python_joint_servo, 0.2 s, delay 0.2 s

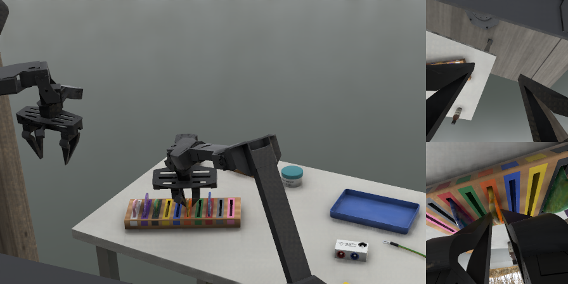R joints 52 32 79 -18 48 41, 448 -58 50, 41 14 -90, -34 94 -1, 14. L joints 55 0 89 -4 92 54, 275 186 223, 5 5 -100, 2 100 5, 66. Camera -889 -720 941, 82 36 -44, 38 -92 -5
right.servo_j([0.900, 0.561, 1.378, -0.315, 0.846, 0.718])
right.gripper.move(0.014)
left.servo_j([0.961, -0.001, 1.551, -0.066, 1.607, 0.934])
left.gripper.move(0.066)

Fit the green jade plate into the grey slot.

right.servo_j([0.953, 0.572, 1.190, -0.308, 1.009, 0.728])
